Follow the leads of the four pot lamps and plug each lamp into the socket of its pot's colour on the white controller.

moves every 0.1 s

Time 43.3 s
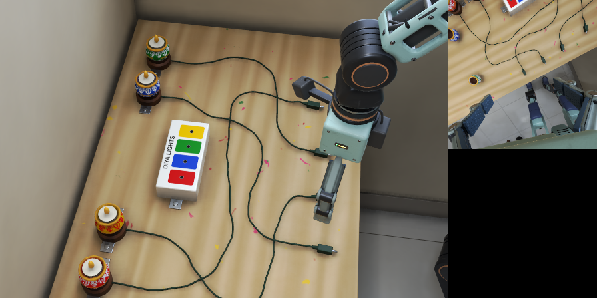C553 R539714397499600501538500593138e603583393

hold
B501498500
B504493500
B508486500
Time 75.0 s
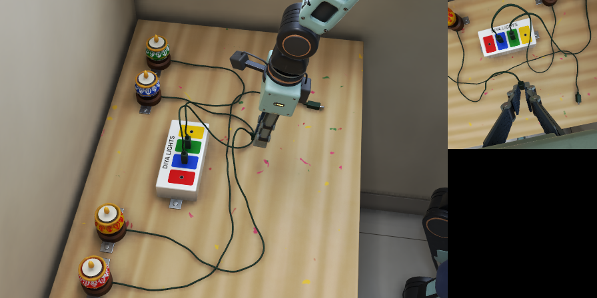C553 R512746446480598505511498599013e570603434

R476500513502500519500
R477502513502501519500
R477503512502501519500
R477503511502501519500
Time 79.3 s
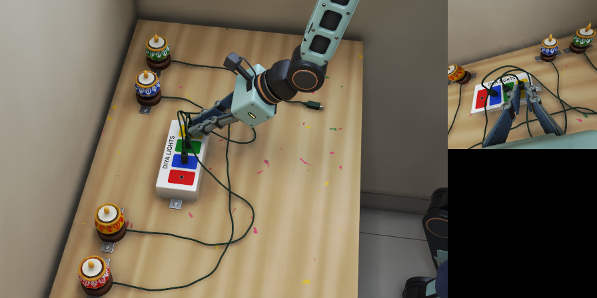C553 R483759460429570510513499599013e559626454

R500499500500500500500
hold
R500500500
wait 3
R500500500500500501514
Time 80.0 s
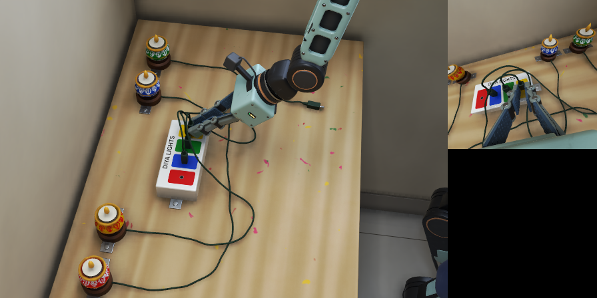C553 R483759460430570510513499599013e559626454

hold
hold
hold
hold
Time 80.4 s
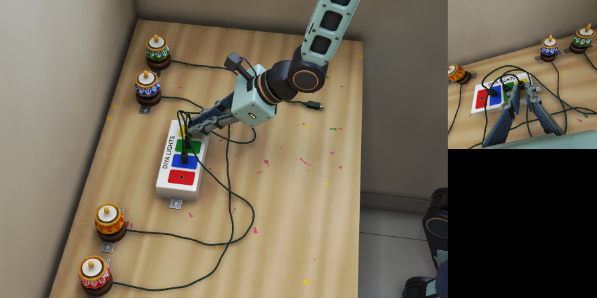C553 R483758460429570510513499599017e559626455

hold
hold
hold
R502499500
R506494500
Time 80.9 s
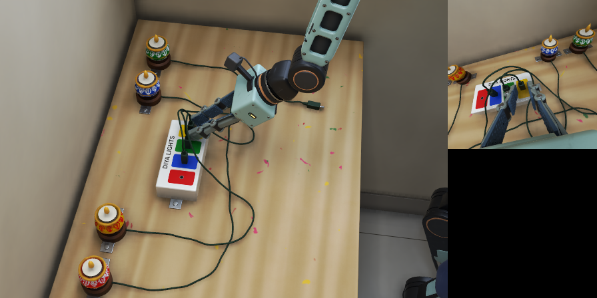C553 R483758460429570510513499599027e559626455

R512487501
R520482502500501498500
R526481504499501495500
R526484506498500490500
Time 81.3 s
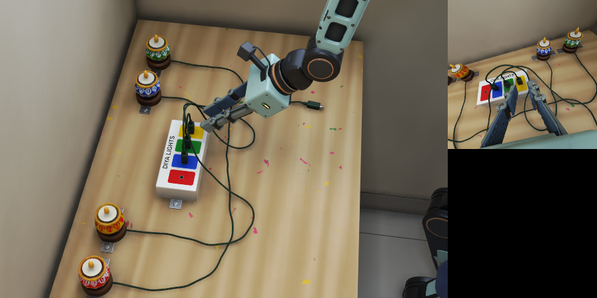C553 R491751461431572510514499599027e564617455

R523488507497501485500
R520490508496501482500
R519492507496501482503
R519493508496501482500
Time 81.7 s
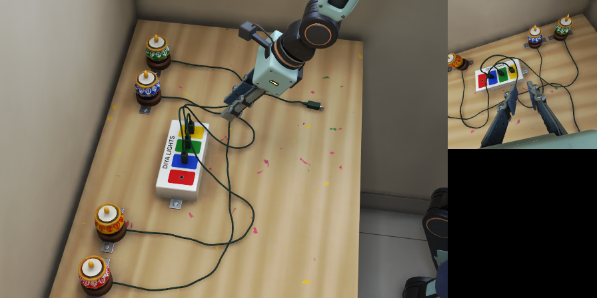C553 R500747464451587507515500599029e572607454

R519494508496501482500
R519494509496501482500
R520495510497501483503
R520496510497501482500
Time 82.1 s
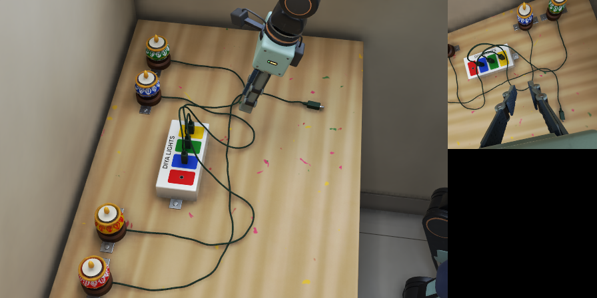C553 R509744469475597503517501599033e575605454

R520497509496502482500
R520498510496502482500
R520498511496501483505
R520499511496501482500
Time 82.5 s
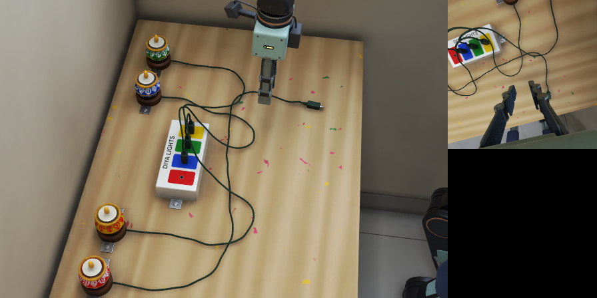C553 R518743473501600498520502598038e572608456

R520500512497501482500
R519502512497501482500
R519503511496501483504
R519505511496501483500
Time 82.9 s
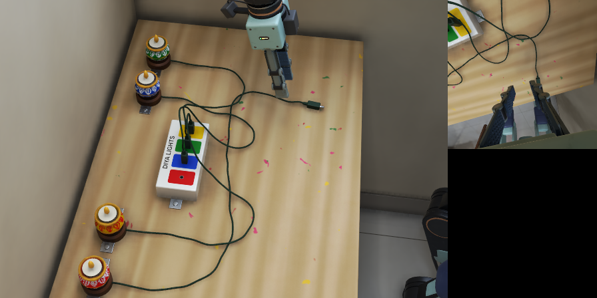C553 R526744478527596492522502598042e567617459

R519506512497501482500
R517508511497501482500
R516510510496501483500
R516513510496501483500
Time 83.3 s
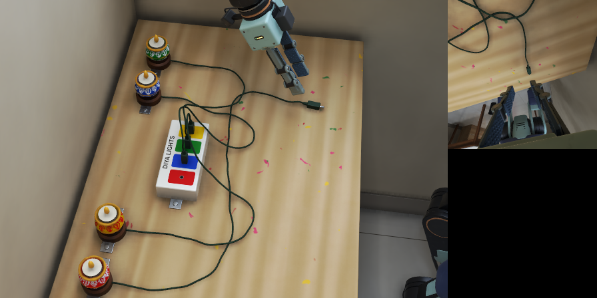C553 R533747483550585487524501597042e560632463

R514516510497501483503
R512522508498501486503
R509525505498501490500
R506522503
